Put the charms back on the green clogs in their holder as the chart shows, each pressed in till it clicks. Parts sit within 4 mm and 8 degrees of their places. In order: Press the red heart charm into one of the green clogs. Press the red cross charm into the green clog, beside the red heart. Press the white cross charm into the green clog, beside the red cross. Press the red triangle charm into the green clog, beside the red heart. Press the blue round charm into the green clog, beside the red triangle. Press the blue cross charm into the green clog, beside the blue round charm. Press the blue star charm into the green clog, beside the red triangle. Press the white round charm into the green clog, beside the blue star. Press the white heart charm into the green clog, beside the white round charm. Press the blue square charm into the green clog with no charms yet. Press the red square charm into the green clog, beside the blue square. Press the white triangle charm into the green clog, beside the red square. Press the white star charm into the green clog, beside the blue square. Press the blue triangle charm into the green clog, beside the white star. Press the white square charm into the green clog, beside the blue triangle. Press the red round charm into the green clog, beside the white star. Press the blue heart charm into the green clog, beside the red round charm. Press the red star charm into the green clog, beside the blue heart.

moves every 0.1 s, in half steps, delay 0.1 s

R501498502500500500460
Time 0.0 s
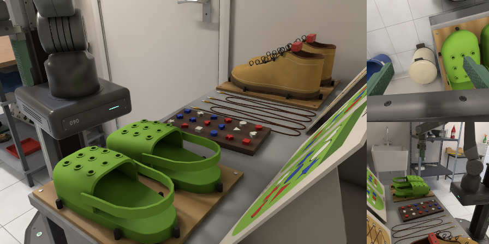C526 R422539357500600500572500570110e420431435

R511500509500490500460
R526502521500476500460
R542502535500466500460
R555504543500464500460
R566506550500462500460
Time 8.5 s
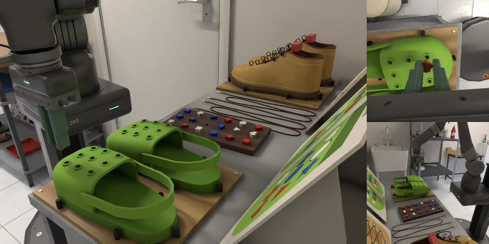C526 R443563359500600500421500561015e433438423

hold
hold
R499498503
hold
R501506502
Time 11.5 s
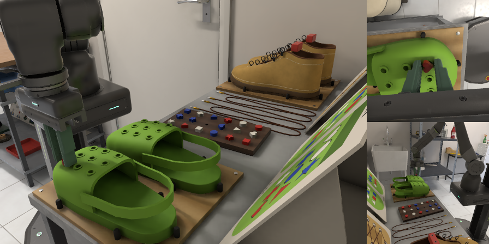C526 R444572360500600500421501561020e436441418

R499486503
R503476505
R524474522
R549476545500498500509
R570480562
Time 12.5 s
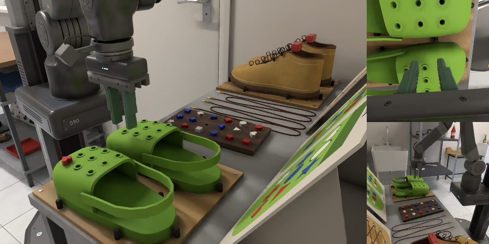C526 R472565383500600500419500559029e444435436

R585504573502498499500
R585506573502498499500
R586510572502498499500
R586512572502498499500
R585516573502498499500
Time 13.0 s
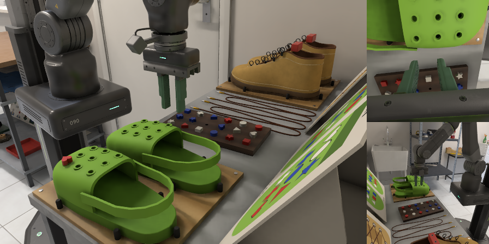C526 R495567402500600500418500557029e454437445

R585520573501498497500
R584524572501498497500
R581528568502498499500
R576538565500498500500
R566544557500498500500
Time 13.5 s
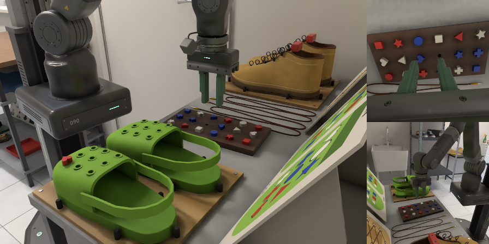C526 R517574421500600500417500556029e469443452

R546546541502498499500
R527542523501498497500
R511526509501498497500
R502508503
hold
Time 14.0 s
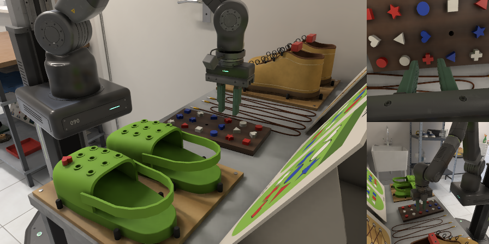C526 R525583427500600500416500554029e478449454

hold
hold
hold
R496498498
hold
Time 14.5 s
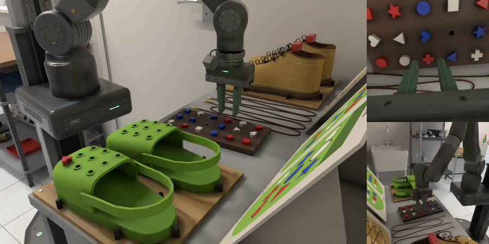C526 R524583427501600500416500554029e477449454

hold
hold
R497514499
R497530499
R497530499
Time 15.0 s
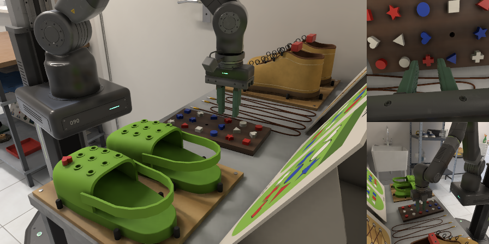C526 R524586427501600500416500554029e480450454

R497518499
R496506501
hold
hold
R498500501500500500471
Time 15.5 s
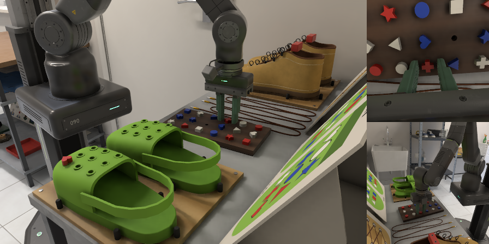C526 R524588427501600500416500554029e481452453

hold
hold
hold
R497496499
R497484499
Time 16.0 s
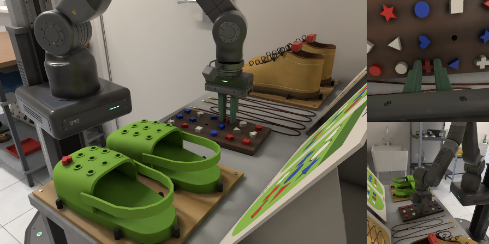C526 R524589427500600500416500554018e481452453

R496470498
R487450492
R473436482500502500500
R452434464
R437440448500502500500
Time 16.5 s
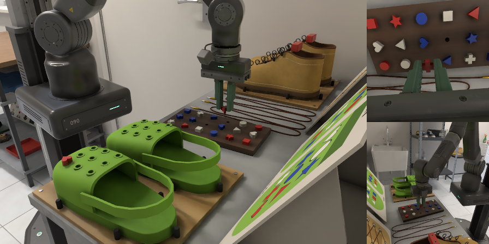C526 R519576423501600500417500555018e470444453

R427448440
R420458438499502503500
R419468436
R418474434498502501500
R415478434
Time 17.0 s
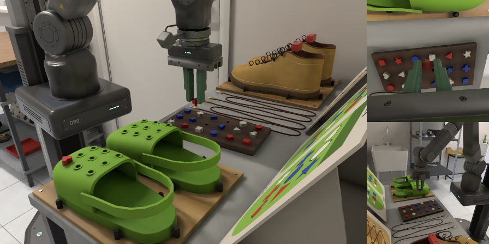C526 R498565406500600500417500556018e454436447

R415480434500502500500
R415484434
R414488432498502501500
R414492432
R416496431499502503500
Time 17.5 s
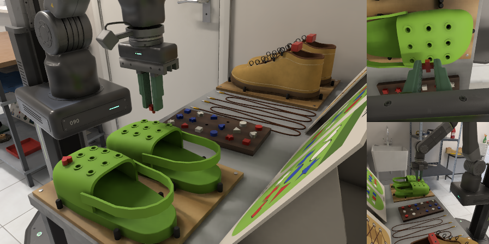C526 R476561388501600500418501558018e443434440

R416498431499504503500
R417502433
R419506436498502501500
R427510440
R441514450498502501500
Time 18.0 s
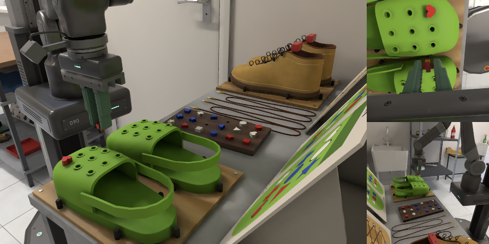C526 R454562370500600500420500560018e436435430

R455516465
R476510482
hold
hold
hold
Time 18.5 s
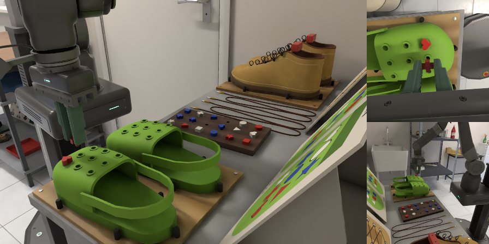C526 R448565365500600500420500560018e435437426

hold
hold
R501498502
R502500503
R502500503
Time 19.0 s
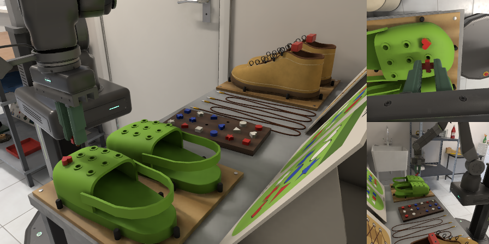C526 R448565365500600500420500560018e435437426

hold
hold
R498514501
R498528501
R498532501
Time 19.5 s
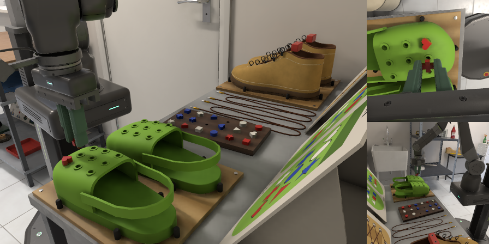C526 R448568365500600500420500560018e436438424

R499526503
R499522503
R501518502
hold
hold
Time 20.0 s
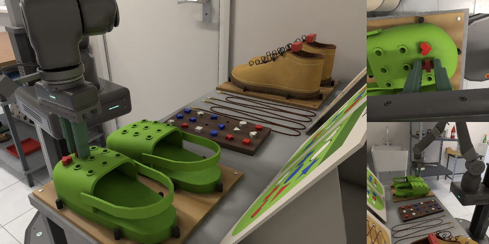C526 R448572365500600500420500560018e438440421

R499504503
R499494503
R499492503
hold
R500494500
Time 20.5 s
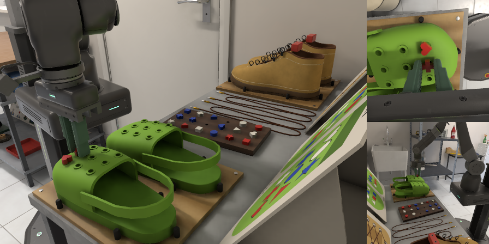C526 R448571366500600500420500560018e437440422

hold
hold
R499500503
R499504503500500500510
R499504503500500500505
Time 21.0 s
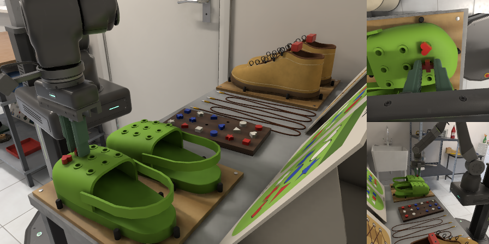C526 R448571366499600500420499560018e438440421

hold
hold
hold
hold
hold
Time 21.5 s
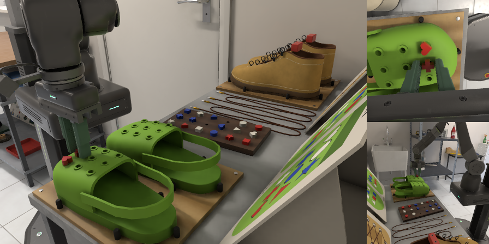C526 R448571366499600500420499560023e438440421

R499488503
R502478503
R518474524
R538476549500498500506
R556480573
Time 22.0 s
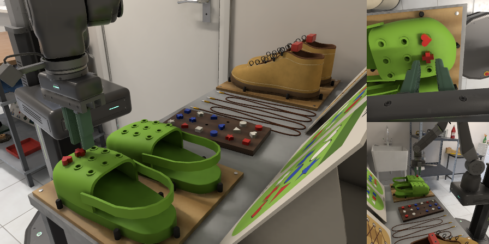C526 R452567370499600500420499560023e437437428

R566486586
R570492591499498498500
R570498591
R569502589502498499500
R569504589502498499500
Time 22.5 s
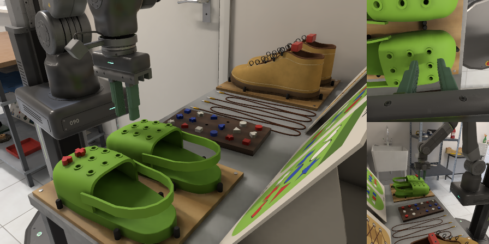C526 R471565394499600500419500558029e442433442

R571506590502498499500
R571510590502498499500
R570516588502498499500
R569518589502498499500
R569524589501496497500
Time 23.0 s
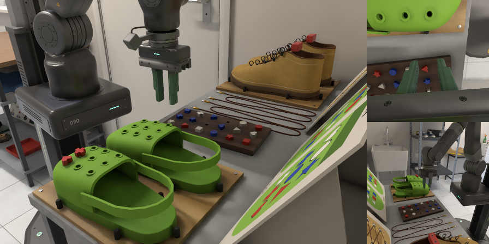C526 R490568417499600500418499557029e450434452

R568528585
R562538579502498499500
R556544571
R541546552502498499500
R525544531
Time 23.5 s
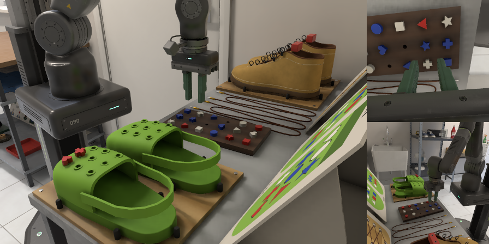C526 R505579437499600500416500555029e465440460

R512528514
R503510505
R498500501
R497500499
hold
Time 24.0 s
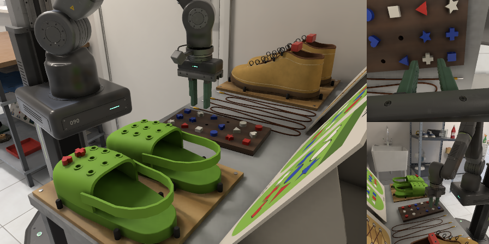C526 R507582439500600500416500555029e469442460

hold
hold
R496498498
hold
hold
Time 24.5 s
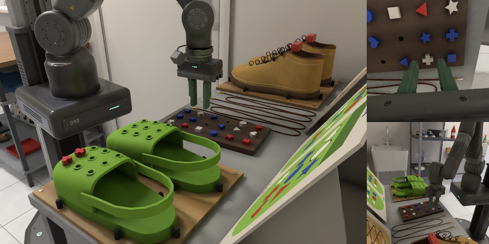C526 R506582438500600500416500555029e469442460

hold
R498516501
R498532501
R500532500
R499520498
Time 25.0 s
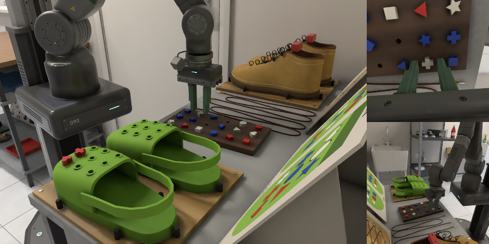C526 R506588438500600500416500555029e474445460

hold
hold
R498498501500498500471
hold
hold
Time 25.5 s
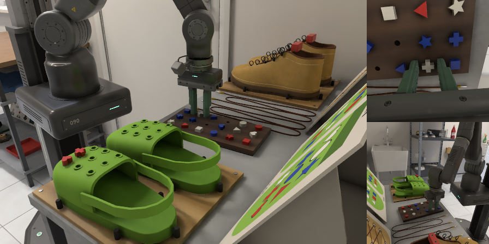C526 R507589438500600500416500554029e475446459

R497500499
hold
hold
R498498501
R498486501
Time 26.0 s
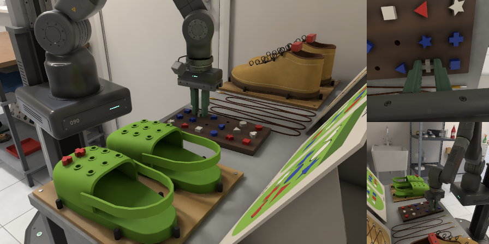C526 R506589438500600500416500554018e475446459

R496470498
R489450488499502498500
R480436477
R464432457500502500500
R450438439
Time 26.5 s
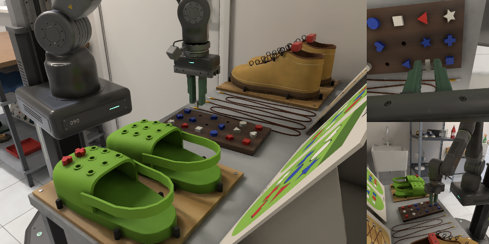C526 R503575433500600500417500555018e461438459

R440448427500504500500
R436458422
R434466419
R433472417499502503500
R432480415
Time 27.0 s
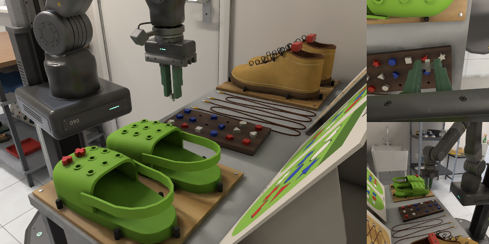C526 R486565413501600501418500557018e446432451

R432484415498502501500
R432488415
R431492414498502501500
R431496414498504501500
R432500415
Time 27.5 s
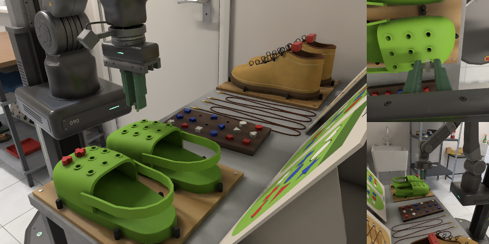C526 R468562390501600501419500559018e439432442

R434506419498502501500
R440510424498502501500
R452514438498502501500
R464516457498502501500
R480510477
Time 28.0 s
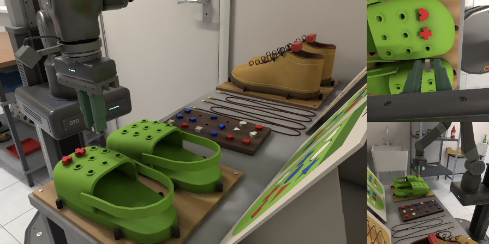C526 R454564372500600500420500560018e436436430

hold
hold
R501500502
hold
hold
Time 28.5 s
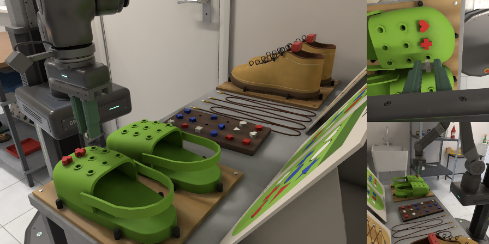C526 R453565371500600500420500561018e436436429

R501498502
R502498503
hold
hold
hold
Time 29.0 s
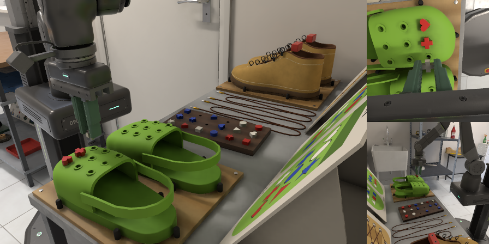C526 R453565371500600500420500561018e437436429

R498514501
R498530501
R498532501
R499526503
R499522503
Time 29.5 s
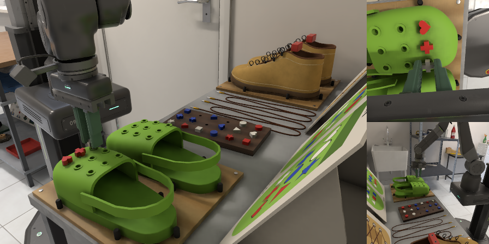C526 R453571371500600500420500561018e439438425

R499520503
R501516502
R501514502
R501504502
R501494502
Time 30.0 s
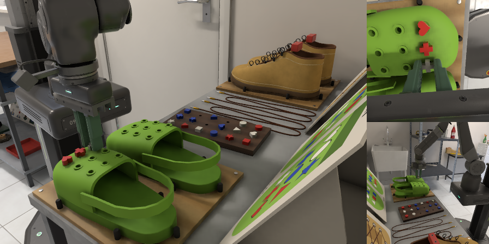C526 R453572371500600500420500561018e439439425

R499492503
hold
hold
hold
R500500500
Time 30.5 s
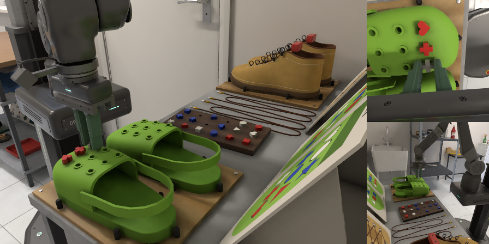C526 R453571371500600500420500561018e439438425

R500504500500500500510
R501504502500500500505
hold
hold
hold
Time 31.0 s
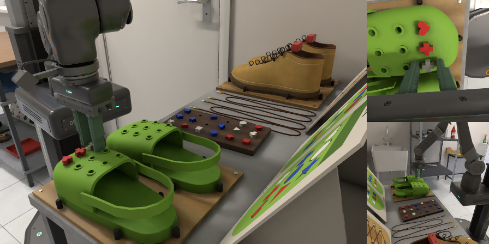C526 R453572371500600500420500561023e439439425

hold
R498496501
R498486501
R502476506
R519468526
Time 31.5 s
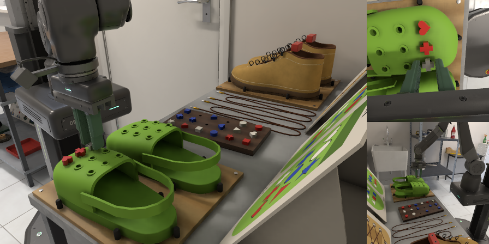C526 R453569372500600500420500561023e438438427

R539466548500498500503
R557472568500496500500
R569480582
R575492587500498500500
R575502587500496500500
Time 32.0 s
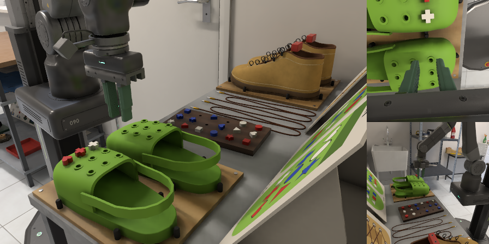C526 R469563389500600500419500559026e441433441

R574510586
R572518587501498497500
R571528585502498499500
R569538582502496499500
R562550572
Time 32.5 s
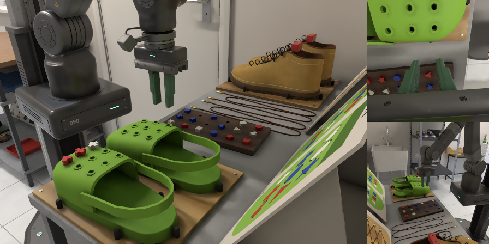C526 R488569412499600499417500556026e451434449

R551558560502498499500
R534558540502498499500
R517552522499496498500
R506532508
R501510502502500499500
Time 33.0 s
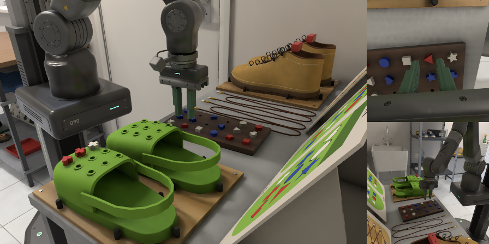C526 R496583421500600499416500554026e466441450

hold
hold
hold
hold
hold
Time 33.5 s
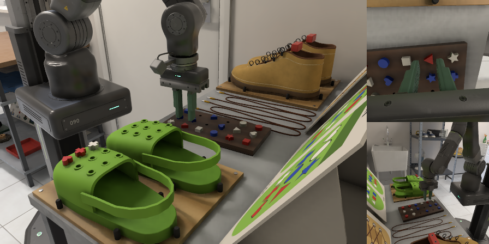C526 R496583421500600500416500554026e466441450

R497498499
hold
hold
hold
R498516501
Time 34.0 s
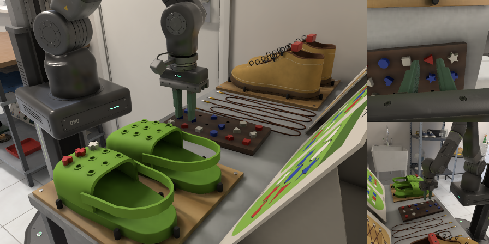C526 R496582421500600500416500554026e465441450

R497532502
R497532502
R498518501
R498508501
hold
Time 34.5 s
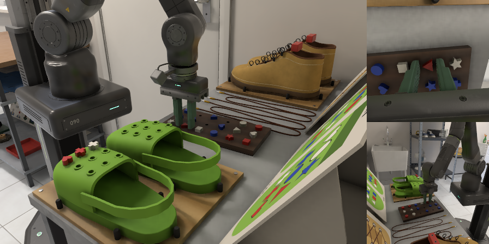C526 R496589421500600500416500554026e471445448

hold
R498498501500500500474
hold
hold
hold
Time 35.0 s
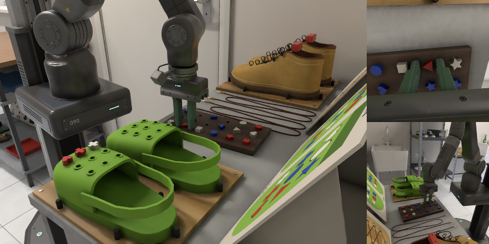C526 R496589422500600500416500554026e471445448

hold
hold
hold
hold
R499498498
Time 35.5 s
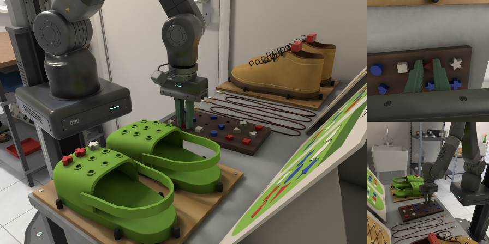C526 R496589422500600500416500554015e471445448

R499486498
R497470499
R493448493
R486434483500502500500
R474426464
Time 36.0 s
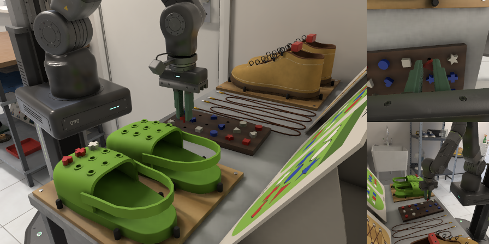C526 R495579419500600500416500555015e461439450

R463426448500502500500
R453434433
R448446424498502501500
R446458418498502501500
R444466415498504501500
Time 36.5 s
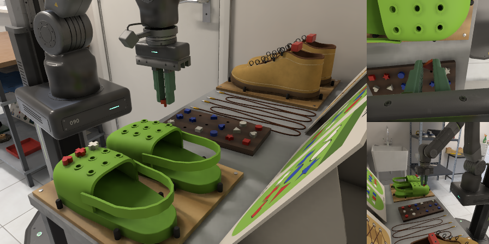C526 R483562402501600500417500556015e445433447

R443474413
R440480413
R439486411498502501500
R440492410
R441500412498502501500
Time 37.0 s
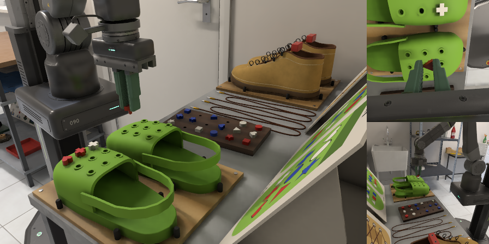C526 R467557378501600500419501558015e439434437

R441506412
R442514416500502500500
R448520424500504500500
R459524441
R472524458
